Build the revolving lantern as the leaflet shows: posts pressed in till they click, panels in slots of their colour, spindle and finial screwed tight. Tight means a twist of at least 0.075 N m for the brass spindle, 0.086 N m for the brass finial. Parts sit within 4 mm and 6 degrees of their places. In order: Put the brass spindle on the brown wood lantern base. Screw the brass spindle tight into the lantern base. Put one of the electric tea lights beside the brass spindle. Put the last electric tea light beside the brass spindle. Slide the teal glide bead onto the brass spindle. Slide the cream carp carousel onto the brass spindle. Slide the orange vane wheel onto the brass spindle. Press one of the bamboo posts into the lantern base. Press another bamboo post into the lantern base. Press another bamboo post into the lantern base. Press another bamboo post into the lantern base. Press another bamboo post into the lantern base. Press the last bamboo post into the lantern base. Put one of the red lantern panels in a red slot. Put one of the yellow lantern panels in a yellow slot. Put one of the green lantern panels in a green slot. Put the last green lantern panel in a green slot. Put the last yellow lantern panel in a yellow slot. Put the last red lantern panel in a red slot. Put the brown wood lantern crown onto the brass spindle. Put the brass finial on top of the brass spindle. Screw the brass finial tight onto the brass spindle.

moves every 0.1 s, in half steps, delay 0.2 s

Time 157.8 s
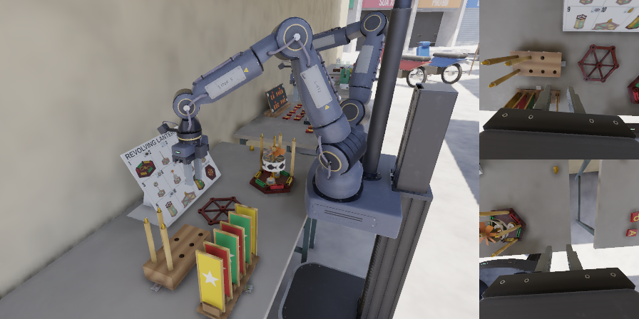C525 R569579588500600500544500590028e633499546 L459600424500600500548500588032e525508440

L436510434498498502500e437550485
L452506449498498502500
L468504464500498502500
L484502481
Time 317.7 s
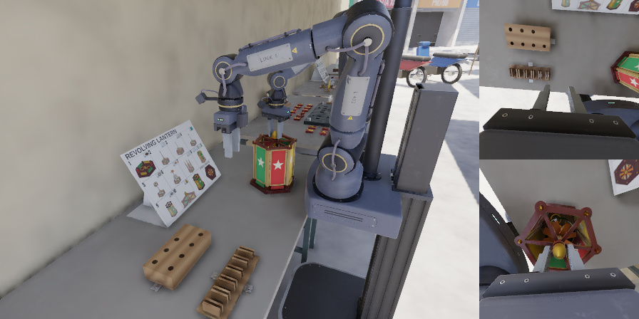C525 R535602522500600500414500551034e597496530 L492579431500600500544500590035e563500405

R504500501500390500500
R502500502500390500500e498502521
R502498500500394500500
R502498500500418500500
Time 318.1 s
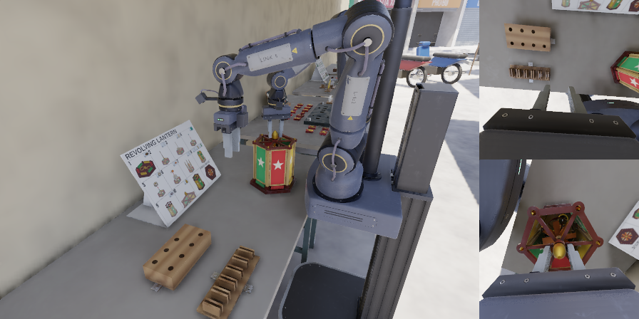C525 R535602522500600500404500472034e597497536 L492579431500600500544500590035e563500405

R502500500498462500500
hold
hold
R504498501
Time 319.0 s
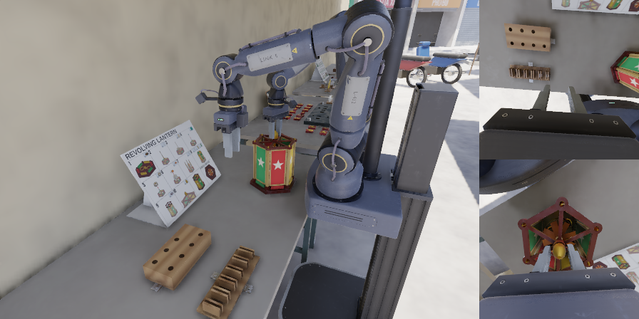C525 R535602522500600500427500431034e597498538 L492579431500600500544500590035e563500405

hold
hold
R502498500500510502500
R502498500500550502500
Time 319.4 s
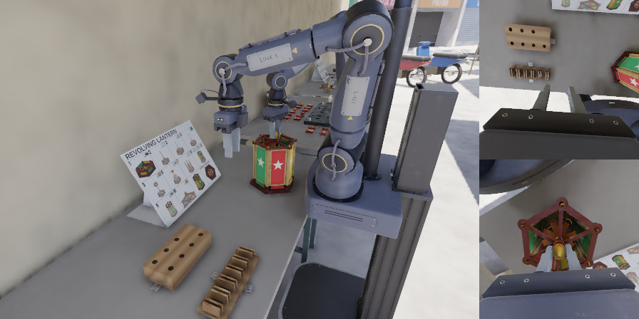C525 R535602522500600500427500431025e597498538 L492579431500600500544500590035e563500405

R502498500500590500500
R502498500500608500500e502496471
R502498500500610500500
R504498499500608500500
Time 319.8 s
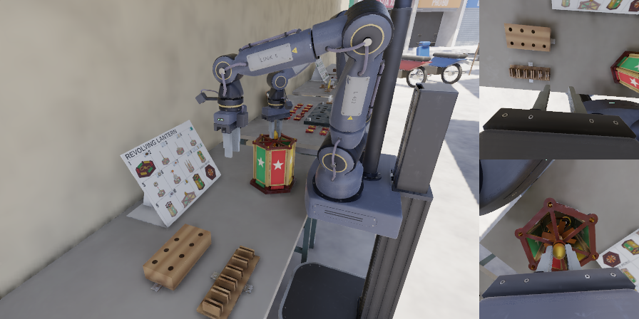C525 R535602522500600500404500471025e597497535 L492579431500600500544500590035e563500405

R504498501500610500500
R502498502500612500500e501496467
R502498500500612500500
R504498499500608500500
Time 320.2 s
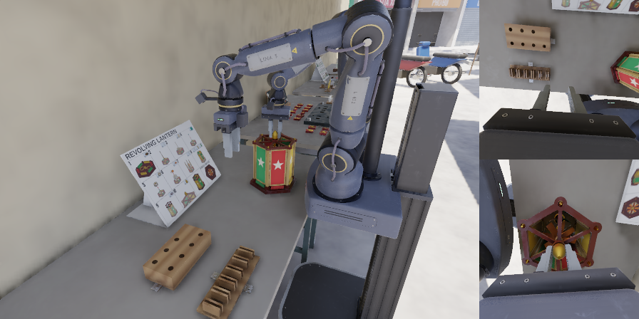C525 R535602522500600500414500550025e598496528 L492579431500600500544500590035e563500405

R504498499500608500500
R504498499500610500500e501502459
R504498499500608500500
R504498499500608500500
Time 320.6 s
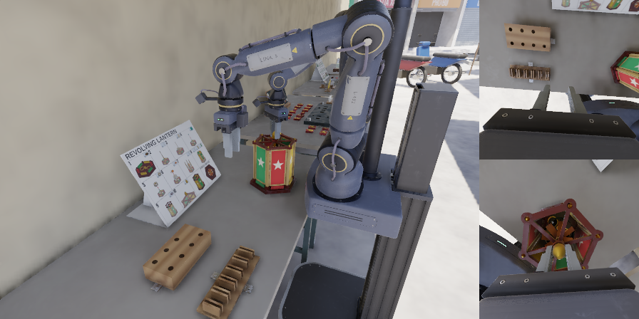C525 R535602522500600500479500598025e598496521 L492579431500600500544500590035e563500405

R504498499498608500500e497506449
R504498499498610500500
R504498499500608500500
R504498499500610500500
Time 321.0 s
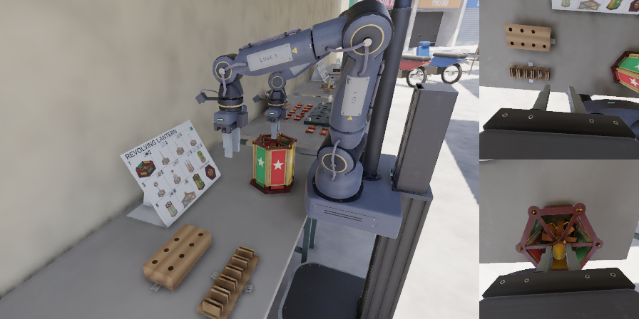C525 R535602523500600500556500583025e598497510 L492579431500600500544500590035e563500404

R504498499500608500500
R504498499500610500500e492522434
R504498499498608500500
R502498500498608500500
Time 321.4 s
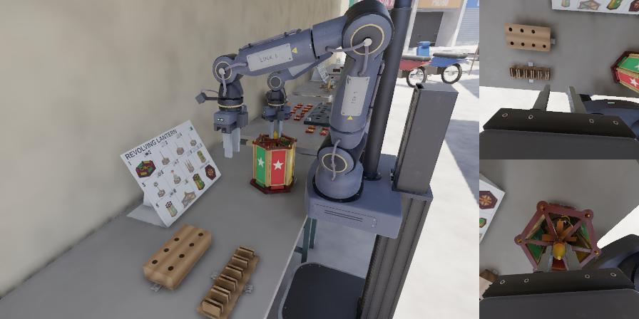C525 R535602523500600500599500514025e596501497 L492579431500600500544500590035e563500405

R502498500500608500500
R502498500500608500500e485540434
R502498500500606500500
R502498500500608500500
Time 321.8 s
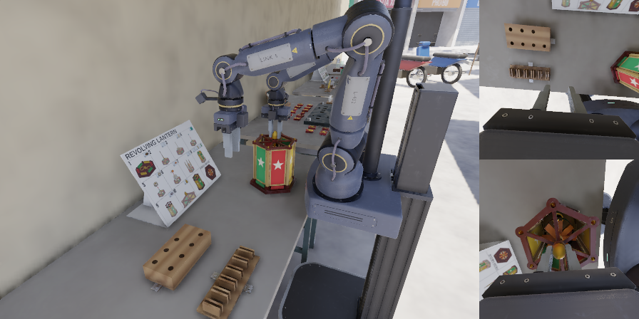C525 R535602522500600500583500444025e594506487 L492579431500600500544500590035e563500405

R502498500500608500500
R502498500500612500500
R502498500500610500500
R502498500500610500500
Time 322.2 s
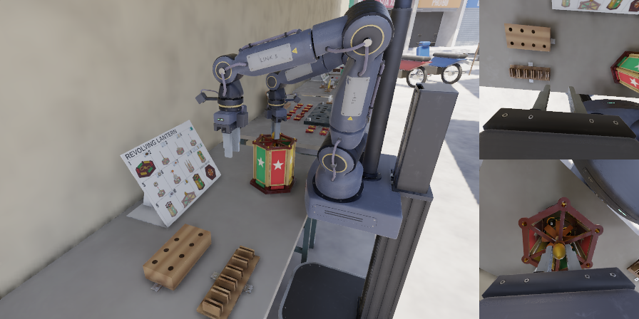C525 R535602522500600500517500401025e590515475 L492579431500600500544500590035e563500405

R502498502500598500500e474560455
R502498502500558502500
R502498500500520502500
hold
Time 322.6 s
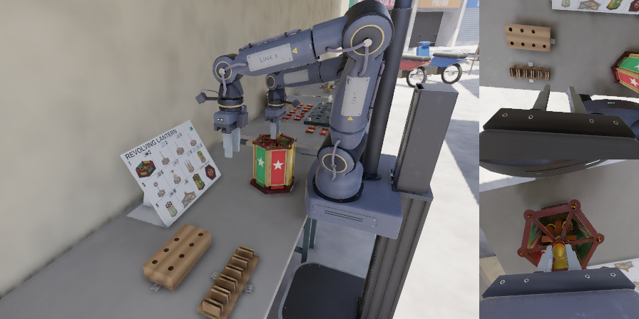C525 R535602522500600500437500422025e585528464 L492579431500600500544500590035e563500405

R502498502
R502498502498498500510
R502498500498498500509
R502498500500498500500
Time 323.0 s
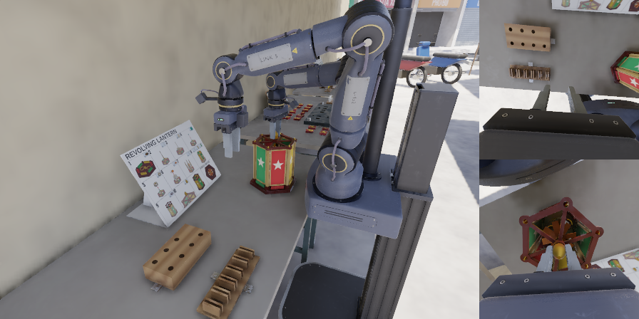C525 R535602522500600500434500425025e585529463 L492579431500600500544500590035e563500405

hold
R505500503500488500500
R505500503500450500500
R504500501500410500500e514462528
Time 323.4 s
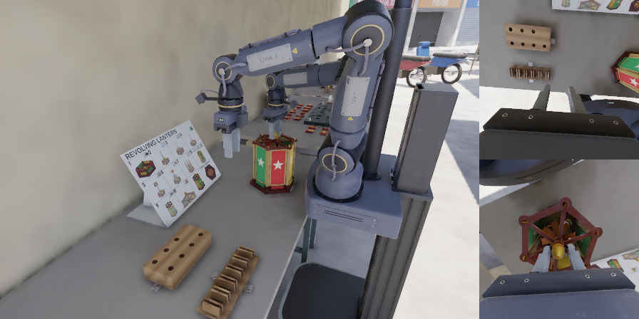C525 R535602522500600500435500424034e585528464 L492579431500600500544500590035e563500405

R502498502500394500500
R502498502500390500500
R502498502500390500500
R502498502500390500500
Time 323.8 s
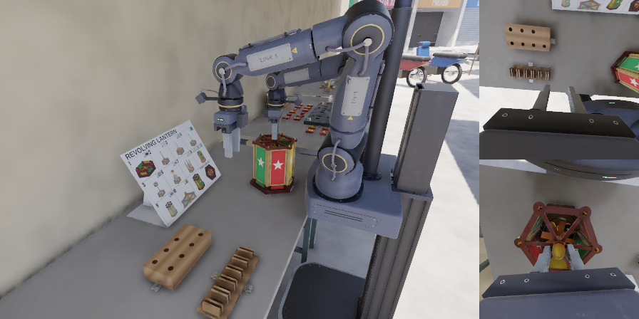C525 R535602522500600500495500400034e589518471 L492579431500600500544500590035e563500405

R502498502500390500500e517458551
R502500502500392500500
R502500502500390500500
R504498501500392500500
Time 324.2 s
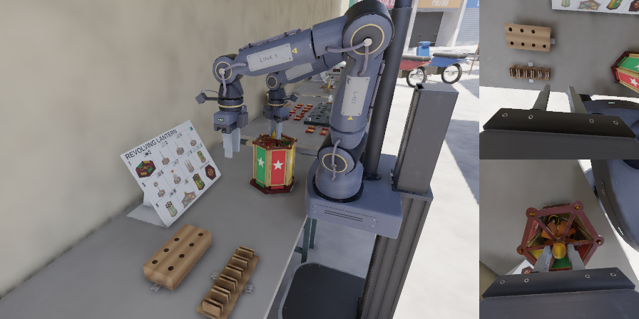C525 R535602522500600500570500429034e593509483 L492579431500600500544500590035e563500405

R504498501500392500500
R502498502500394500500e510474557
R502498500500392500500
R502498500500392500500
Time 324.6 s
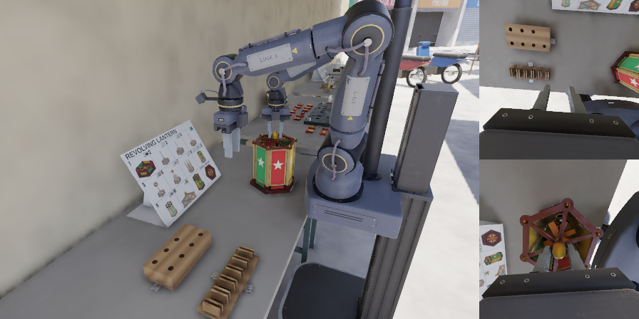C525 R535602522500600500600500493034e595503493 L492579431500600500544500590035e563500405

R502500502498390500500
R502500502500392500500e504488554
R502498502500390500500
R504498499500390500500
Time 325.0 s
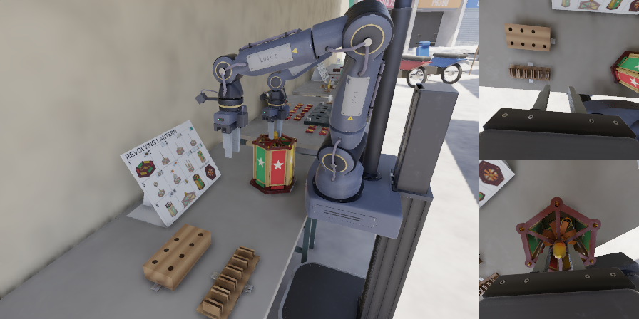C525 R535602522500600500566500575034e597498510 L492579431500600500544500590035e563500405

R504498501500392500500e502494545
R502500502500392500500
R502500500500392500500
R502498500500390500500
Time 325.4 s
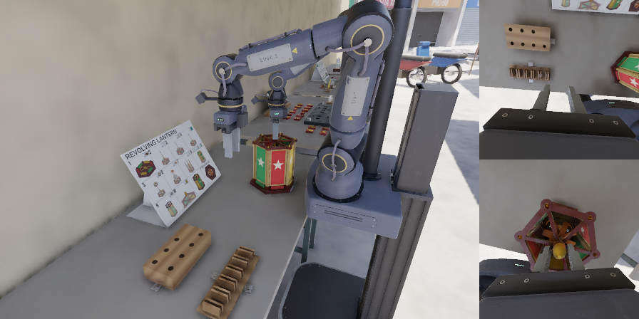C525 R535602522500600500489500599034e598496520 L492579431500600500544500590035e563500405

R502498502500392500500
R502498502500390500500e500502529
R504498501500392500500
R504500499500392500500
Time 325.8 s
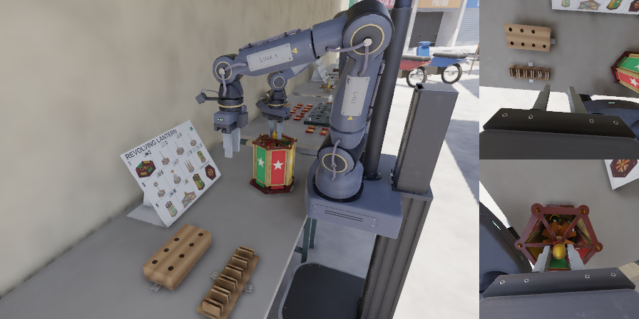C525 R535602522500600500419500559034e597496528 L492579431500600500544500590035e563500405

R502500500500392500500
R502498502500392500500
R502498502500390500500e500502520
R504500499498400500500
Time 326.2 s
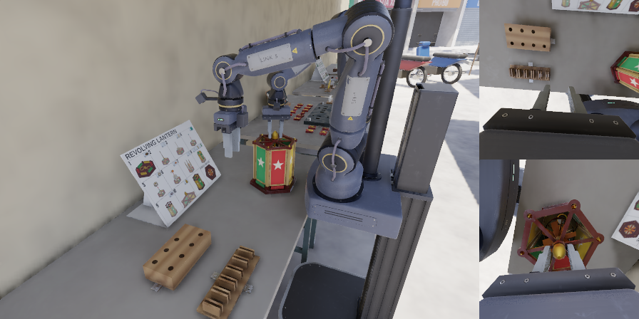C525 R535602522500600500402500482034e597497535 L492579431500600500544500590035e563500405

R504500499500442500500
hold
R502498500
hold
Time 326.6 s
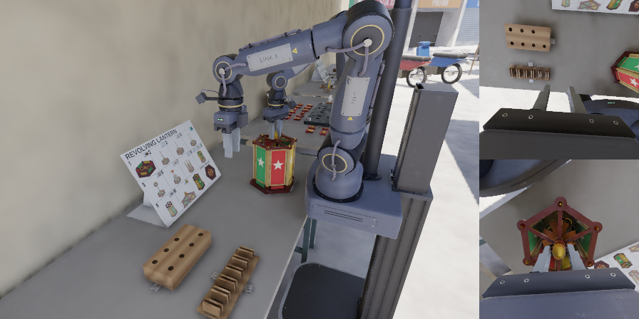C525 R535602522500600500427500432034e597498537 L492579431500600500544500590035e563500405

R502498500498500500467
hold
hold
hold
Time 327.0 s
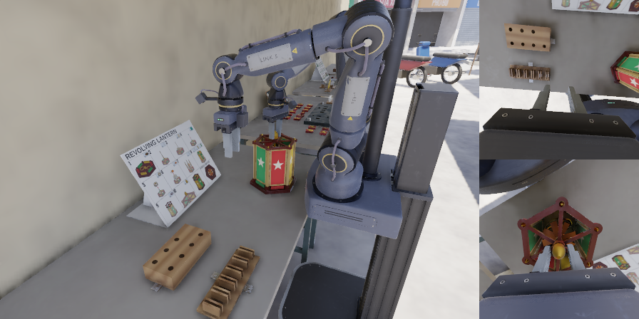C525 R535602522500600500427500431034e597498537 L492579431500600500544500590035e563500405

hold
hold
R502500500500510502500
R502500500500550502500
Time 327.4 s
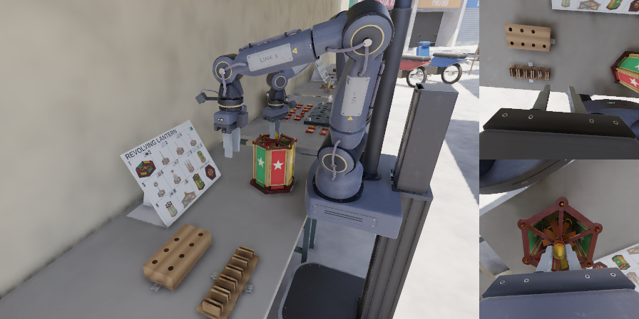C525 R535602522500600500427500431025e597498537 L492579431500600500544500590035e563500405

R502500500500590500500
R502500500500608500500e500494473
R502500502500608500500
R502500500500610500500
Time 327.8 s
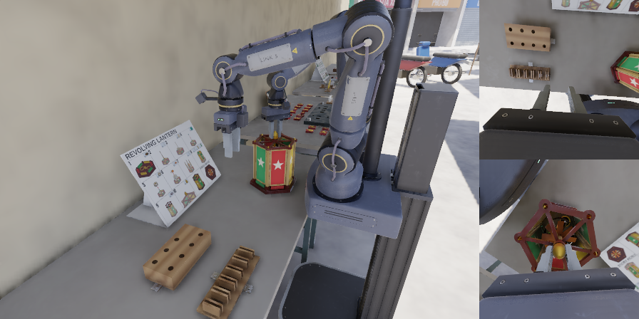C525 R535602522500600500402500480025e597497534 L492579431500600500544500590035e563500405

R502500500500610500500
R502500500500608500500e502498465
R502500502500608500500
R502500500500610500500
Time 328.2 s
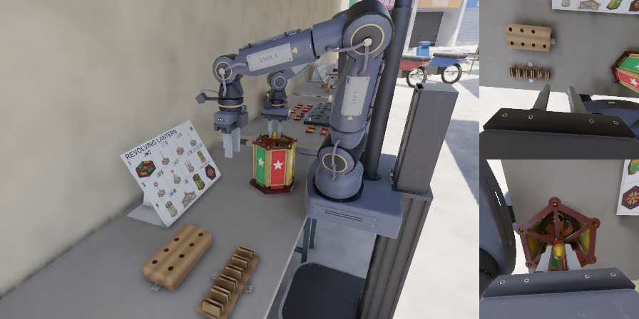C525 R535602522500600500413500550025e597496530 L492579431500600500544500590035e563500405

R502500500500610500500e502500461
R504500499500610500500
R504500499500608500500
R502500500500610500500e497504449
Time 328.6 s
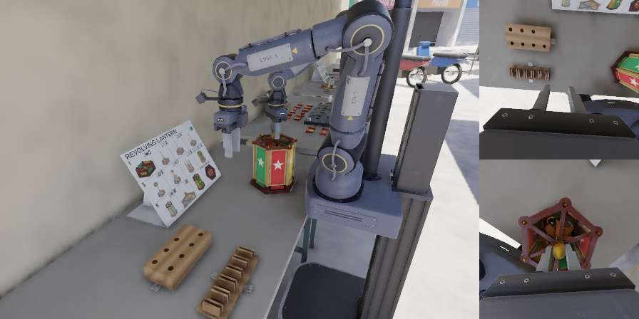C525 R535602522500600500487500599025e598496519 L492579431500600500544500590035e563500405

R502500500500610500500
R504500499500610500500
R504500499500608500500e495512442
R502500500500610500500
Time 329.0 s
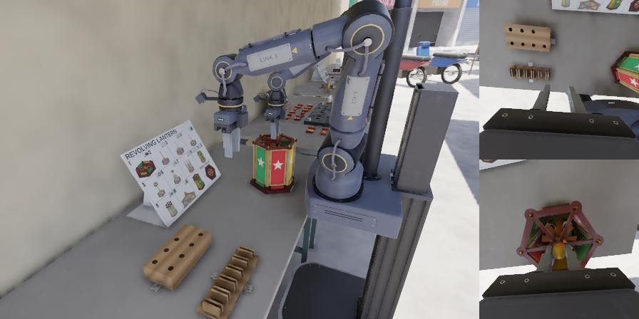C525 R535602522500600500565500576025e597498509 L492579431500600500544500590035e563500405

R502500500500608500500
R504500499500606500500e492524436
R502500500500610500500
R502500500500608500500
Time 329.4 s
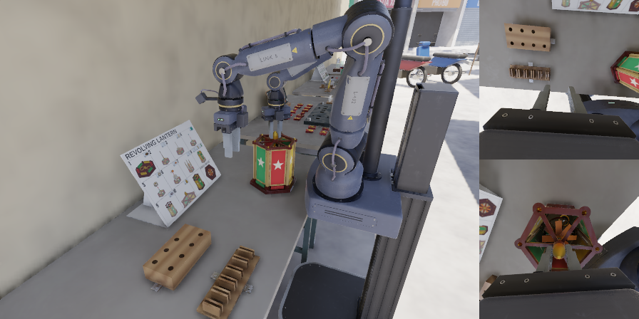C525 R535602522500600500600500503025e595502495 L492579431500600500544500590035e563500405

R502500500500608500500
R502500500500608500500
R502500500500608500500e484546436
R502500500500608500500
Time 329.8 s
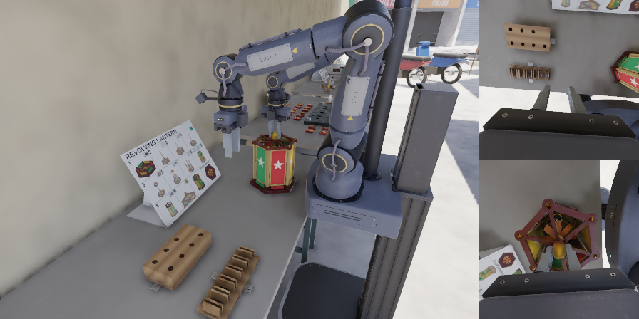C525 R535602522500600500571500429025e592509482 L492579431500600500544500590035e563500405

R502500500500610500500
R502500500500610500500
R502500500500610500500
R502500500500610500500
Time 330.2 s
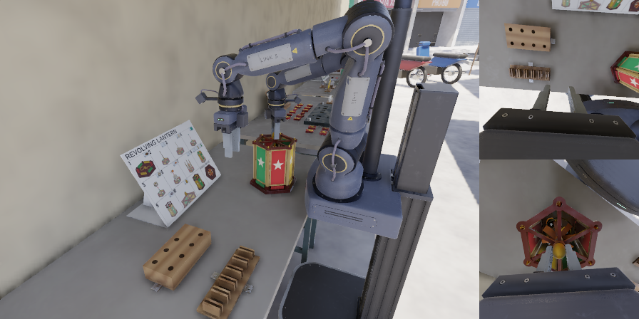C525 R535602522500600500507500400025e589517473 L492579431500600500544500590035e563500405

R502500502500600500500e477550462
R502500502500560500500
hold
hold
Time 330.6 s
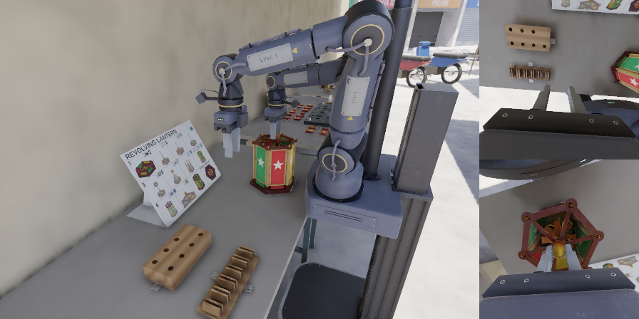C525 R535603522500600500435500424025e584529463 L492579431500600500544500590035e563500405

R502500502500498500510
R502500500500498500508
hold
hold
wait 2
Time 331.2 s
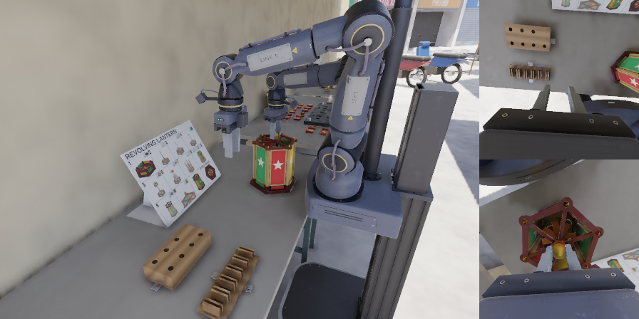C525 R535603522499600500434499425030e584529463 L492579431500600500544500590035e563500405

R505498503
R505498503500472500500
R505500503500428500500
R504500501500398500500
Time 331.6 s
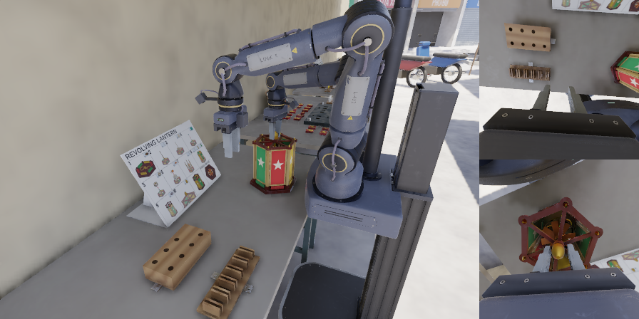C525 R535602522500600500436500423033e585527464 L492579431500600500544500590035e563500405

R502498502500390500500
R502498502502392500500e519456541
R502500502500388500500
R502500500500390500500
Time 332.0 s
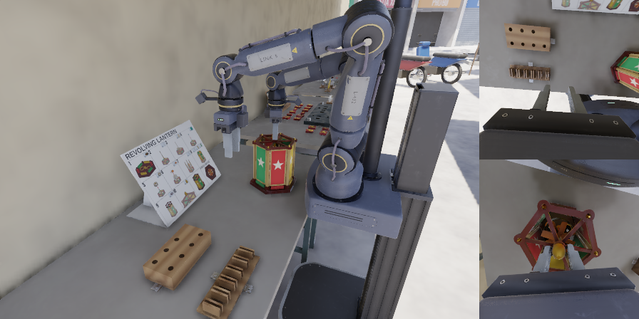C525 R535603522500600500505500400033e589517473 L492579431500600500544500590035e563500405

R502498502500390500500
R502498502500392500500e518462553
R502498502500392500500
R502498502500390500500
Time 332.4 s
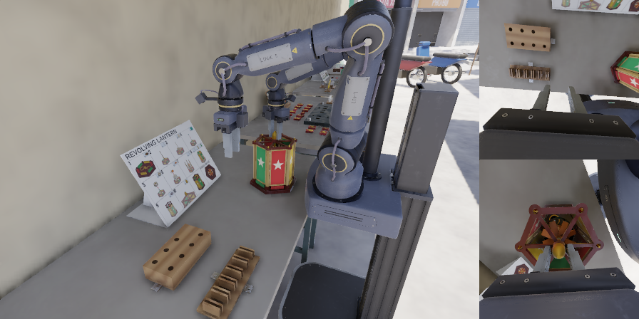C525 R535603522500600500577500436033e593507484 L492579431500600500544500590035e563500405

R502498502498390500500e513468561
R504498501498392500500
R504500501500390500500
R502500500500390500500
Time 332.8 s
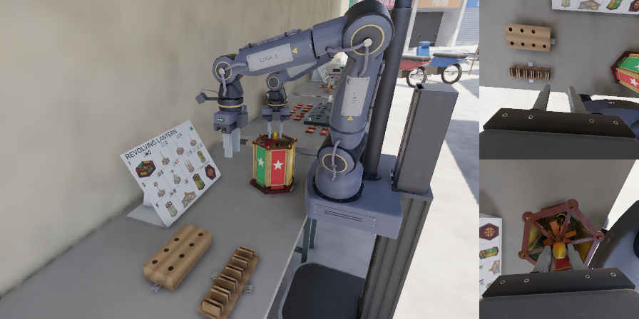C525 R535603522500600500599500513033e596501498 L492579431500600500544500590035e563500405

R502498500500392500500
R502498502500390500500e505488552
R504500501500392500500
R504500499500392500500
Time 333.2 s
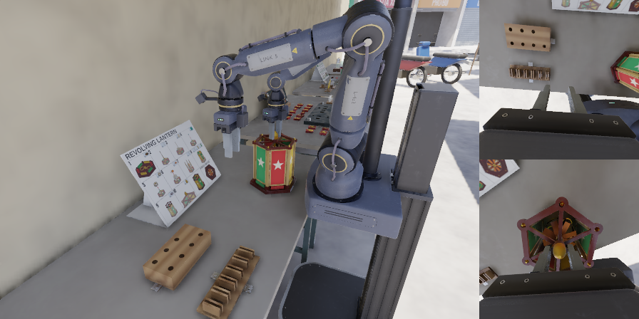C525 R535602522500600500558500582033e597497511 L492579431500600500544500590035e563500405

R502498502500392500500
R502498502500392500500e501498541
R502498502500392500500
R502500500500392500500
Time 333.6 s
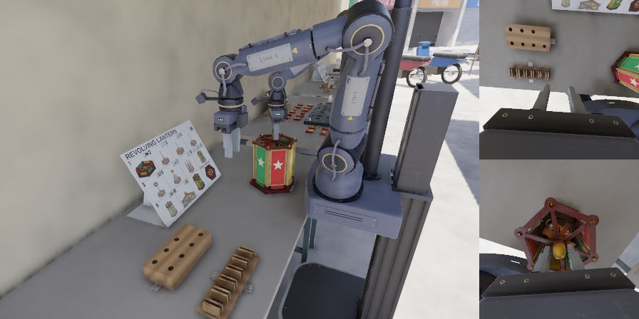C525 R535603522500600500479500598033e597496521 L492579431500600500544500590035e563500405

R502500500500392500500
R502498500498390500500e500500529
R504498501500392500500
R504498501500392500500
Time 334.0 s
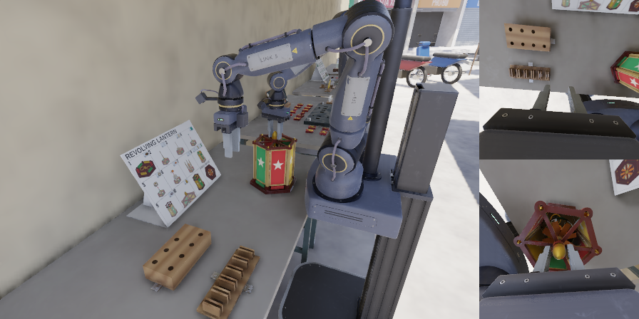C525 R535603522500600500414500551033e597497529 L492579431500600500544500590035e563500405

R502500502500390500500
R502500500500390500500
R502498500500390500500
R502498500500418500500e501502514
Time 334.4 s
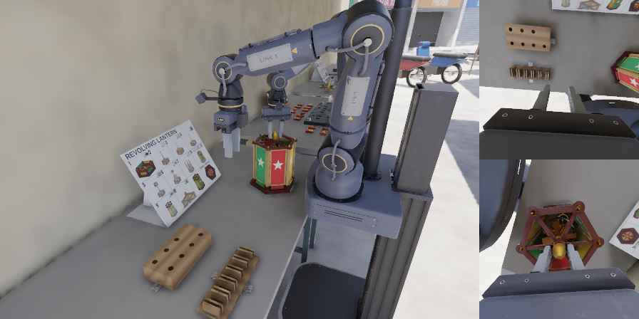C525 R535603522500600500404500472033e597497535 L492579431500600500544500590035e563500405

R502498502498464500500
hold
R504498499500500502500
R504500499
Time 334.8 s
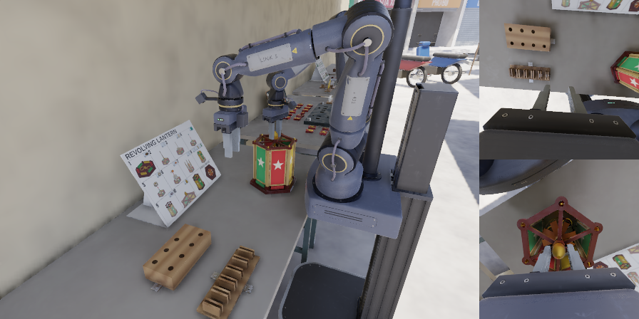C525 R535603522500600500427500431033e597498537 L492579431500600500544500590035e563500405

hold
hold
hold
hold
